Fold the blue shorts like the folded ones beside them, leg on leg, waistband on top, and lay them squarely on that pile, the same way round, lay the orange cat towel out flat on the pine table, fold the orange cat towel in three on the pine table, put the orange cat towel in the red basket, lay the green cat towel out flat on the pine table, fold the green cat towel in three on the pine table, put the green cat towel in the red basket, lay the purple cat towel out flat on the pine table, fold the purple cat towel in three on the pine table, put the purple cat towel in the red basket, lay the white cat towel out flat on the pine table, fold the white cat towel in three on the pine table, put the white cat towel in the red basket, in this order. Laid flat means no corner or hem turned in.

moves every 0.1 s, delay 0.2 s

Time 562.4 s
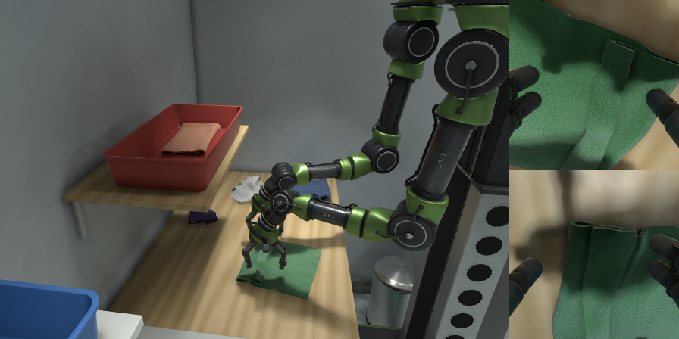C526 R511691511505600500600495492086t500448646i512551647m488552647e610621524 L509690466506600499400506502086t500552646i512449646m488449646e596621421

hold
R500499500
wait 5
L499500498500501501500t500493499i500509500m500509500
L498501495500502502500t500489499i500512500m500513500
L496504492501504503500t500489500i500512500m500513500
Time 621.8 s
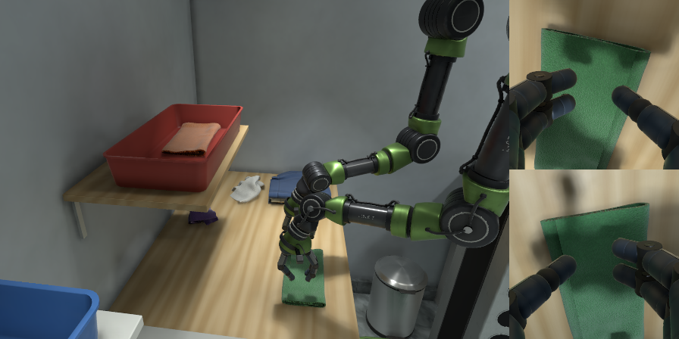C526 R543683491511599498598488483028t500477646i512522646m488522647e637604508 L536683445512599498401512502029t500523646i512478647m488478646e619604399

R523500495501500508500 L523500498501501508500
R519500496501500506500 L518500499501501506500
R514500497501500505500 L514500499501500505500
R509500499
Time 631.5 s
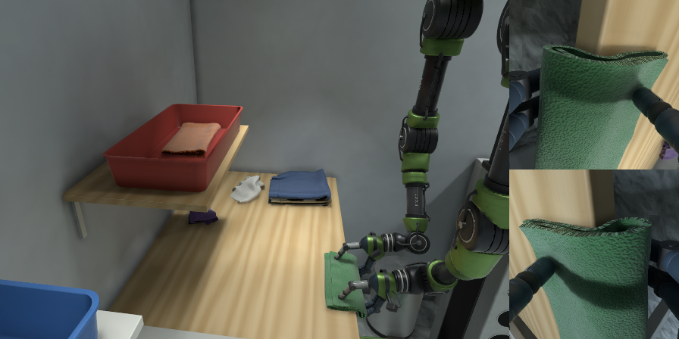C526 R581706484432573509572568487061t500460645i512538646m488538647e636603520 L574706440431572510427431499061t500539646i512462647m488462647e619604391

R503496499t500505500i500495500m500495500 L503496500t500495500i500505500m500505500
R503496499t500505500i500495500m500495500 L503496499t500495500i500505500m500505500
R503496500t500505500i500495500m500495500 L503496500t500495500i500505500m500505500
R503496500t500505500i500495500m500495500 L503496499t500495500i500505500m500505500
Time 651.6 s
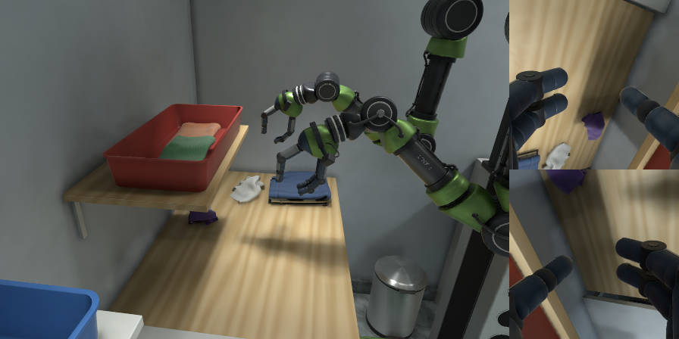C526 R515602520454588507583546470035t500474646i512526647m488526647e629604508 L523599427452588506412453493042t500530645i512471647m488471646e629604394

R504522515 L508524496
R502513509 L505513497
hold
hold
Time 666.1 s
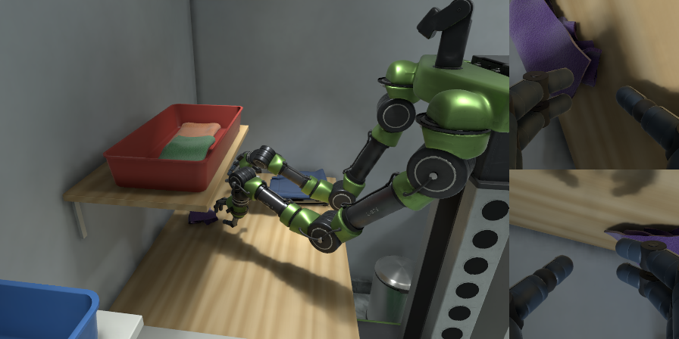C526 R472677593434573517502525403035t500474646i512526647m488526647e587672542 L468689535447566553547575454035t500527646i512475647m488475647e557656461

R495500499483515505500 L497501503
R495500500482515504500 L497502503
R495502500482514504500 L497501503501499501500
R494502500482514504500 L496502503
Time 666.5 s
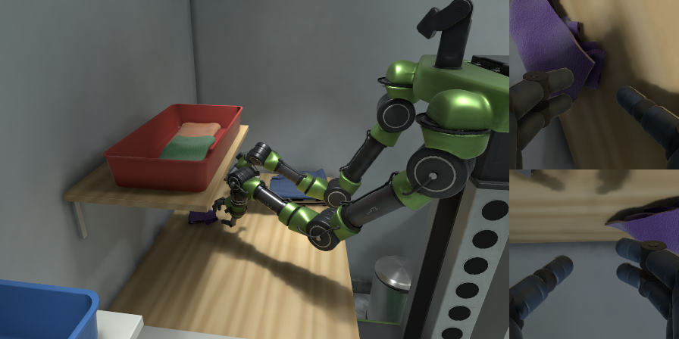C526 R470678593432572515481502402035t500474646i512526647m488526647e581670544 L467690536446565553547576455035t500527646i512475647m488475647e556654462

R494504500482514504500 L496501503
R494503500482514504500 L496501503
R495504500482514504500 L497501503500499500500
R494504500482514504500 L497501503
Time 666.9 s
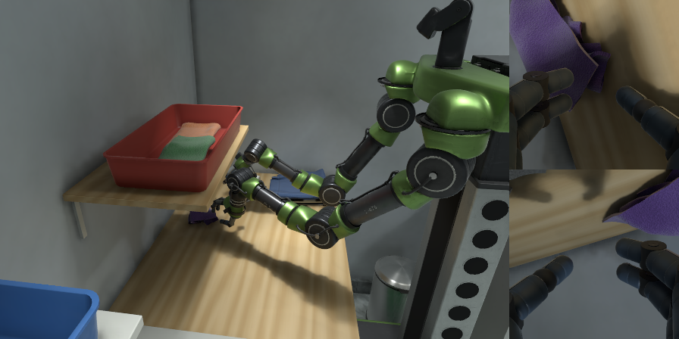C526 R467679593431571511465480408035t500474646i512526647m488526647e577667546 L465691538445565553547576455035t500527646i512475647m488475647e555653463

R494505499481515504500 L497501503
R494505499481514504500 L497502503
R494505500481514504500 L497501503501500501500
R494505500481514503500 L497501502
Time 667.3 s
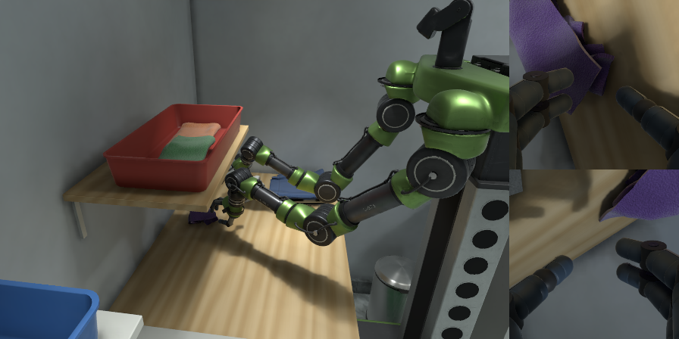C526 R465681593429570508454461420035t500474646i512526647m488526647e574665548 L464692539444565552547576456035t500527646i512475647m488475647e554652464

R494505500481514503500 L497501502
R494506499481513502500 L497501502500500500500
R493506500481513502500 L497501502
R493507500481513502500 L497501503
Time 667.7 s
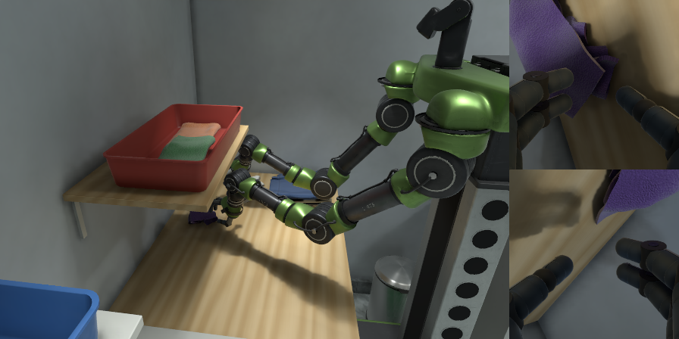C526 R463683594427568504444443440035t500474646i512526647m488526647e571663551 L462693540444564552547577456035t500527646i512475647m488475647e553651465

R493508500481513502500 L498501503
R493509500480513502500 L498501503
R493509500480512502500 L498501502
R494509500482511502500 L498501502
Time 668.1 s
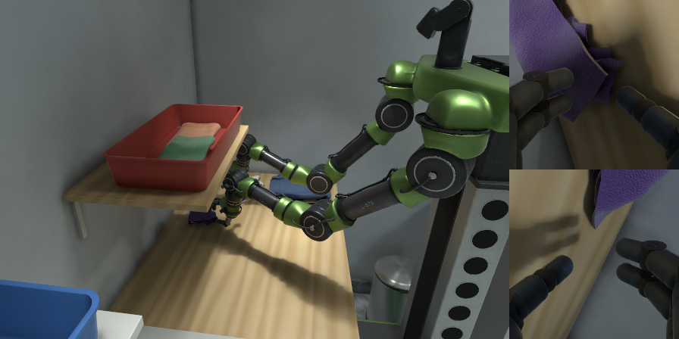C526 R460686594426567500437431464035t500474646i512526647m488526647e567660554 L461693541444564552547576456035t500527646i512475647m488475647e552649466

R494508499484510501500 L498500501
R496506500487508501500 L499500501
R497503500491506501500 L499499500
R499502499495504501500
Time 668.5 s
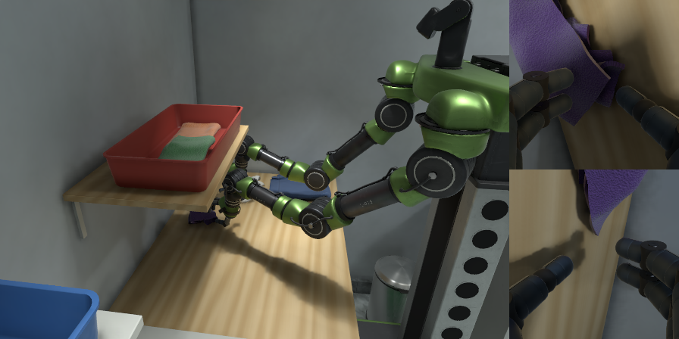C526 R457689594425565495435425490035t500474646i512526647m488526647e565656558 L460694542444564552547576456035t500527646i512475647m488475647e551647467

hold
R501499499499500500500
R501499499
hold
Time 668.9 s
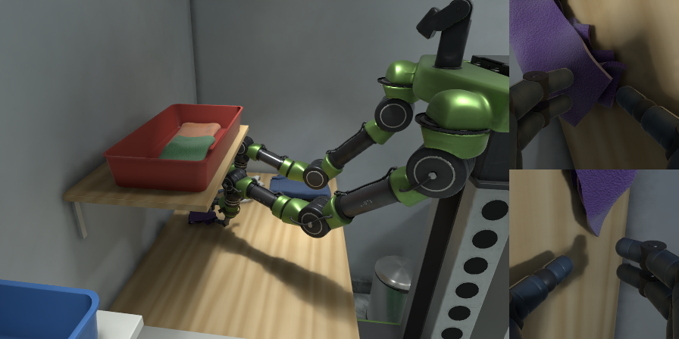C526 R457690594424565495436424496035t500474646i512526647m488526647e565656559 L460694543444564552547576456035t500527646i512475647m488475647e550647467

hold
R499500499500498500500 L501500499
R497502499500496500500
R495505500500493501500 L500500500
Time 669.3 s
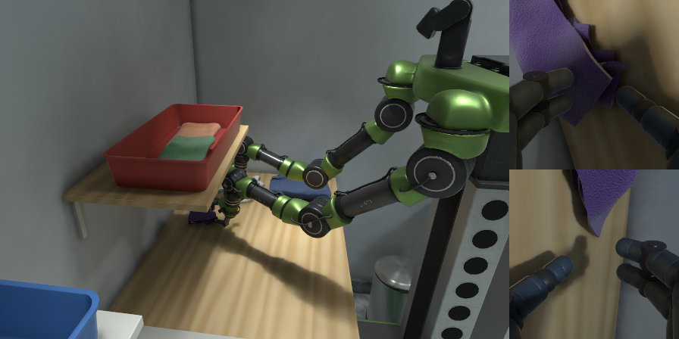C526 R457690594424565494435424495035t500474646i512526647m488526647e565656559 L460694543444564552547576456035t500527646i512475647m488475647e550647467

R493508500500491501500 L499500500
R491509500500490501500 L499500501
R491508499500489501500 L499500501
R490507499500489502500 L499500501
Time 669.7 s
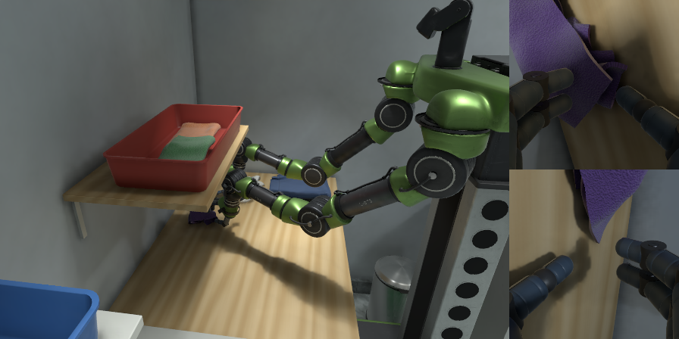C526 R454693594425564487437423489035t500474646i512526647m488526647e562653561 L459695543444564552547577456035t500527646i512475647m488475647e550646467

R490506498500489501500 L499500501
R490505496500489501500 L499500501
R490505495500489501500 L498499501
R491504493500490501500 L498499501
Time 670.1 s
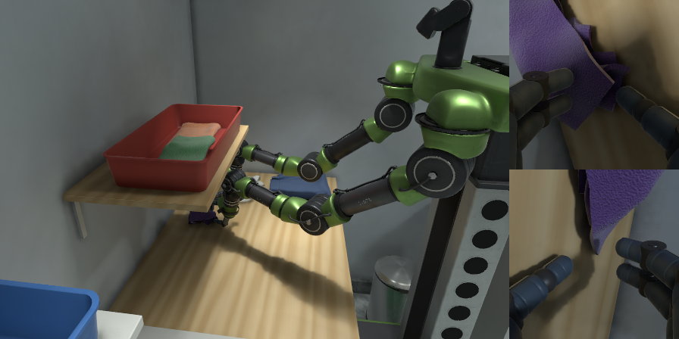C526 R450696593426563477440423481035t500474646i512526647m488526647e558649564 L458695544444564552547576456035t500527646i512475647m488475647e549645468

R491503492500491500500 L498499501
R491501490501493500500 L498499501
R491499489501495500500 L498498502
R491499489 L498499502
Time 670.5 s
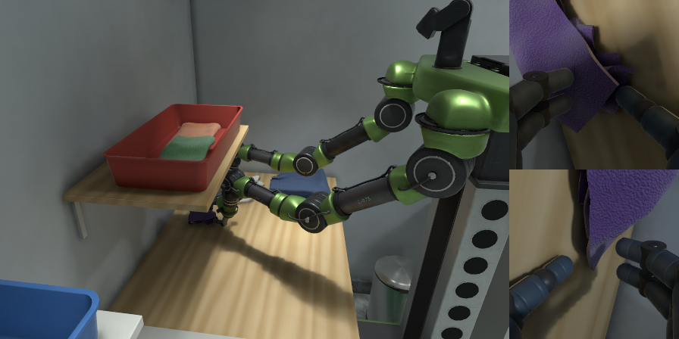C526 R447697591429563469442422475035t500474646i512526647m488526647e555645565 L457695545444564552547577456035t500527646i512475647m488475647e548644469

R491498491 L497498503
R491498494 L496498503
R491497497 L496498503
R492497499 L497499502
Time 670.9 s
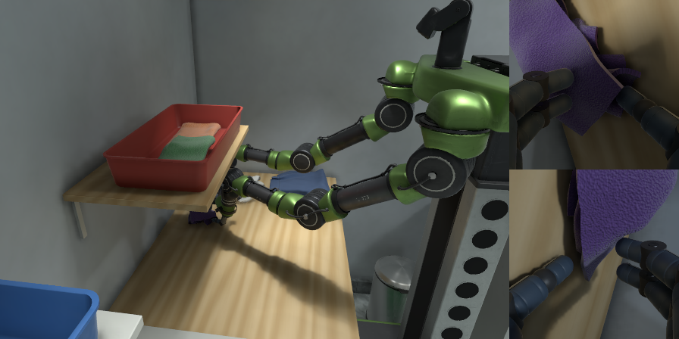C526 R443698588430563467443422473035t500474646i512526647m488526647e551640565 L456695546444564552547577456035t500527646i512475647m488475647e547641470

R495498499 L498498502
R498497499
R500498499
hold
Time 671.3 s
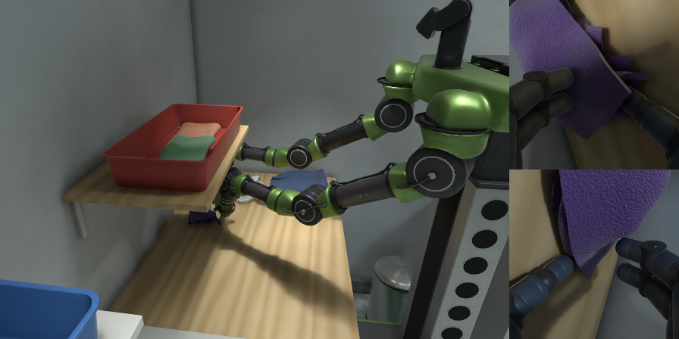C526 R441697588430563467443422473035t500474646i512526647m488526647e548636565 L455695547444564552547576456035t500527646i512475647m488475647e545639471

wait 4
R502498499
hold
hold
L501498498t500496500i500505500m500505500
R502498498 Lt500495500
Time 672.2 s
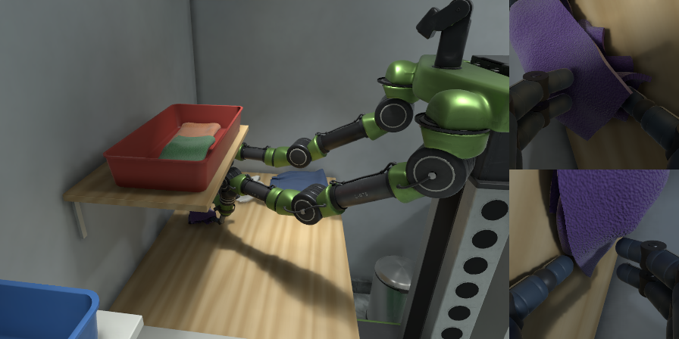C526 R440697588430563467443422473035t500474646i512526647m488526647e548636566 L455695547444564552547576456035t500527646i512475647m488475647e545638471

L501497498t500495500i500506500m500505500
Lt500495500i500506500m500505500
L501497499t500495500i500506500m500505500
Lt500495500i500506500m500505500
L501497499t500495500i500506500m500505500
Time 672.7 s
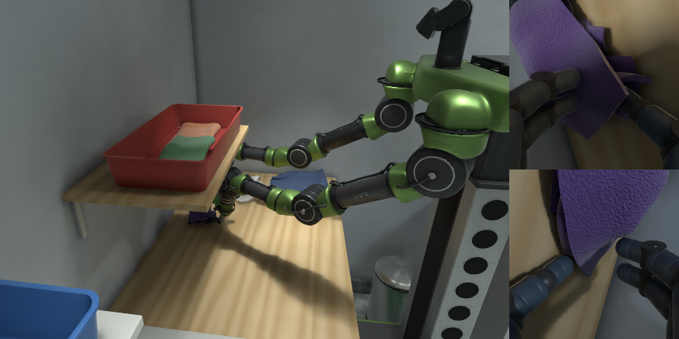C526 R440697588430563467443422473035t500474646i512526647m488526647e548636565 L455694547444564552547576456024t500521646i512481647m488480647e545639471

Lt500495500i500506500m500505500
Lt500495500i500506500m500505500
Lt500495500i500506500m500506500
Lt500495500i500506500m500506500
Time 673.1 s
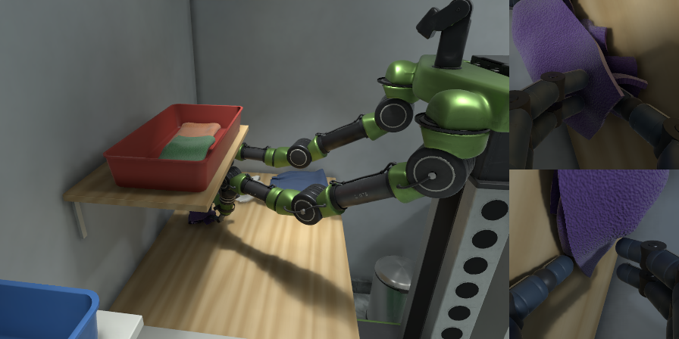C526 R441697588430563467443422473035t500474646i512526647m488526647e548636565 L455694547444564552547576456010t500515646i512489647m488487647e545638471

Lt500495500i500506500m500506500
Lt500494499i500507499m500506499
Lt500498499i500508499m500507499
Lm500508499
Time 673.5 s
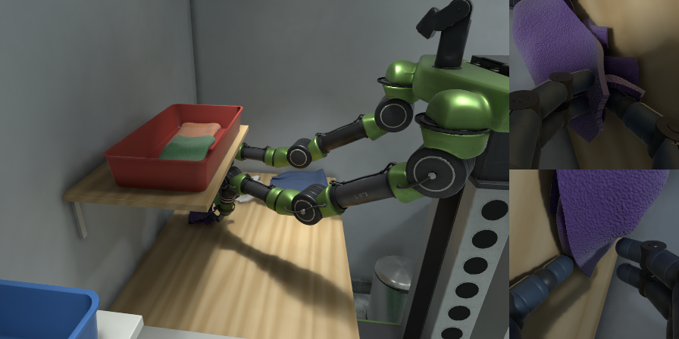C526 R441697588430563467443422473035t500474646i512526647m488526647e548636565 L455694547444564552547576456003t500512647i512493648m488491648e545638471

Li500504498m500508499
Lt500489496i500509496m500507497
Lt500476488i500518490m500516491
Lt500466480i500527484m500524485
Lt500464477i500529482m500527483
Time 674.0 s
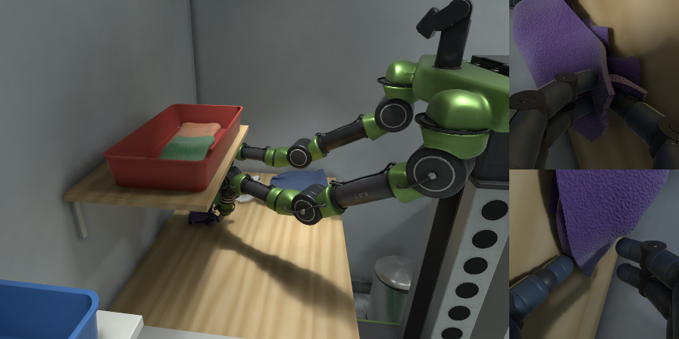C526 R441697588430563467443422473035t500474646i512526647m488526647e548636565 L455694547444564552547577456002t500513647i512495648m488494648e545638471

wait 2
Lt500468480
L502498499m500524486
L502495499
L502492499
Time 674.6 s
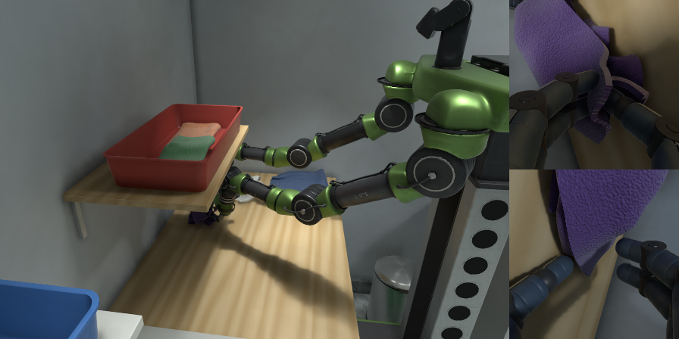C526 R441697588430563467443422473035t500474646i512526647m488526647e548636565 L455694547444564552547577456000t500509645i512496647m488496646e545638471

R502498499 L502488498
L502484498
R503499499 L503481499
L503480499
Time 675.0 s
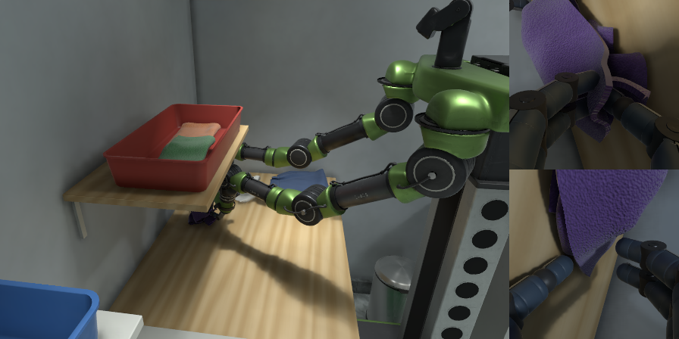C526 R441697588430563467443422473035t500474646i512526647m488526647e548636565 L455691547444564552547577456000t500509645i512496647m488496646e545639471

L504480500
R502499499 L504480501
R502499499 L504481502
L504483503
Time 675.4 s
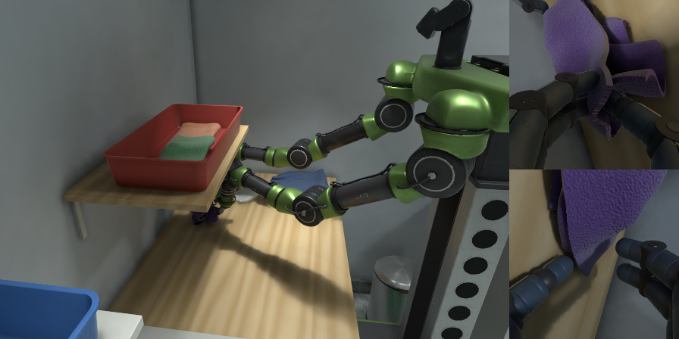C526 R441697588430563467443422473035t500474646i512526647m488526647e548637565 L456685547444564552547576456000t500509645i512496647m488496646e546640471

L504486502
L504489502
hold
L502496500
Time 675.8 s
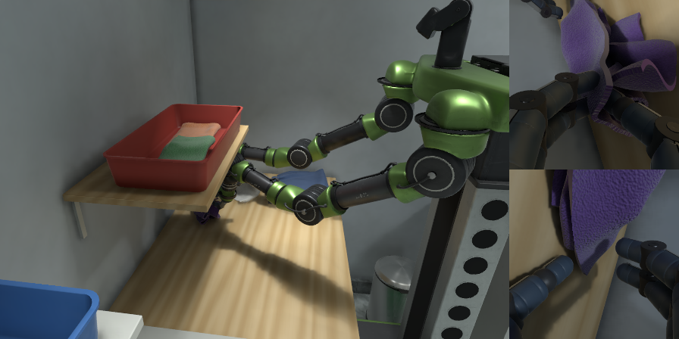C526 R441697588430563467443422473035t500474646i512526647m488526647e549637565 L457680548444564552547577456000t500509645i512496647m488496646e546639472

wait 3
R502498499
hold
hold
R502499499
hold
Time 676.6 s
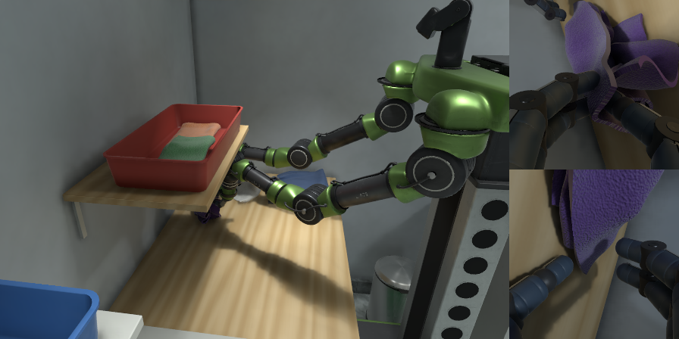C526 R441697588430563467443422473035t500474646i512526647m488526647e549637565 L457679549444564552547577456000t500509645i512496647m488496646e546639472

L501500498
L500503498
L500507498
L499511497
L498515496
L497517496
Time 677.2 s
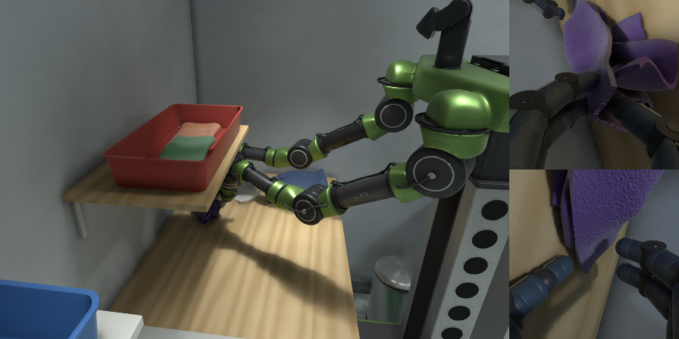C526 R441697588430563467443422473035t500474646i512526647m488526647e549637565 L457680549444564552547577456000t500509645i512496647m488496646e546639472

L498517496
L498515497
L499513497
L499510497
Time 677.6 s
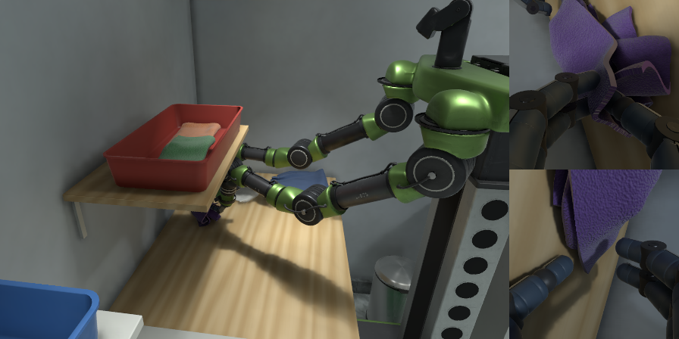C526 R441697588430563467443422473035t500474646i512526647m488526647e549637565 L455686548444564552547577456000t500509645i512496647m488496646e546639471

L500507497
hold
hold
hold
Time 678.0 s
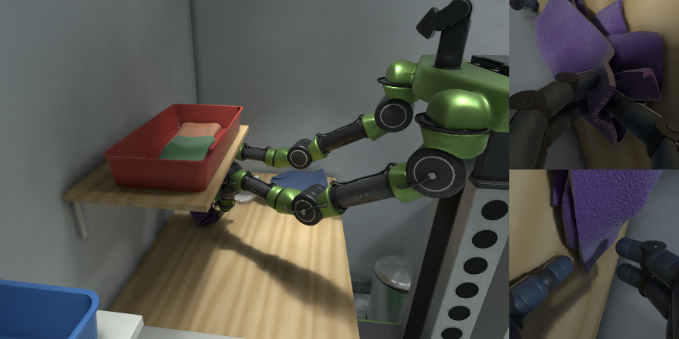C526 R441697588430563467443422473035t500474646i512526647m488526647e549637565 L455690547444564552547577456000t500509645i512496647m488496646e545639471

hold
Lt500475485i500521488m500518489
L501498499t500492495i500503496m500502497
Lt500508500i500488499m500488500
Lt500511501i500485500m500485501
Lt500513502i500485500m500484501
